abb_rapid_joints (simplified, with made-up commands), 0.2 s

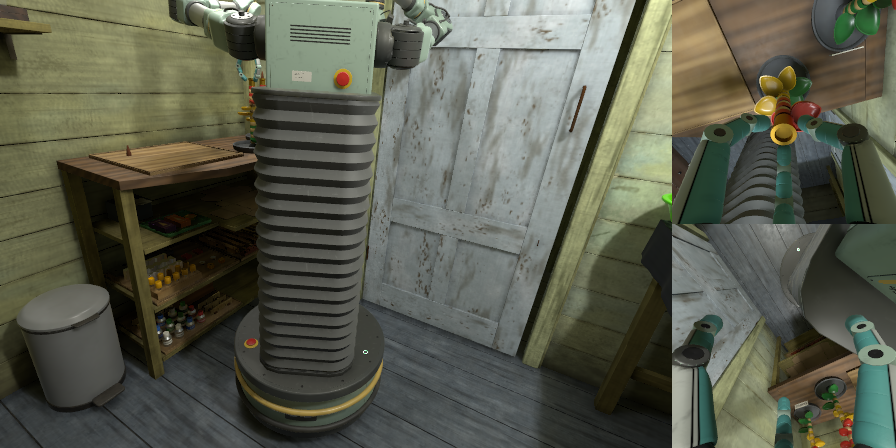R joints 103 27 -49 140 -98 139 162, 239 -138 1171, 0 0 -100, 0 100 0, 142, tips 0 -82 147, 71 41 147, -71 41 147. L joints 114 51 -103 91 -114 116 -15, 513 327 1097, 0 0 -100, 96 -26 0, 37, tips 0 27 147, 23 -13 147, -23 -13 147. Torso joints 383. Base. Camera -1017 -82 1117, 92 1 -39, 4 -100 6
T_ROB_R: MoveAbsJ [102.9,27.0,-48.8,139.7,-97.7,138.7,161.8], v10, fine, tool0;
T_ROB_R: g_MoveTo 142.1;
T_ROB_R: Set_thumb [0.0,-81.8,146.7];
T_ROB_R: Set_index [70.8,40.8,146.7];
T_ROB_R: Set_middle [-70.7,40.8,146.7];
T_ROB_L: MoveAbsJ [113.8,50.5,-103.1,91.2,-114.0,116.5,-14.7], v10, fine, tool0;
T_ROB_L: g_MoveTo 36.6;
T_ROB_L: Set_thumb [0.0,26.6,146.8];
T_ROB_L: Set_index [22.8,-13.1,146.5];
T_ROB_L: Set_middle [-22.6,-12.9,146.9];
Set_torso [382.6];
Set_base [0.0,0.0,0.0];

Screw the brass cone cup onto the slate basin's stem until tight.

T_ROB_R: Set_index [70.7,40.8,146.8];
T_ROB_L: MoveAbsJ [111.6,50.8,-99.6,91.3,-116.9,119.2,16.4], v80, fine, tool0;
T_ROB_L: Set_thumb [0.0,26.7,146.7];
T_ROB_L: Set_index [23.0,-13.1,146.5];
T_ROB_L: Set_middle [-22.7,-13.0,146.8];
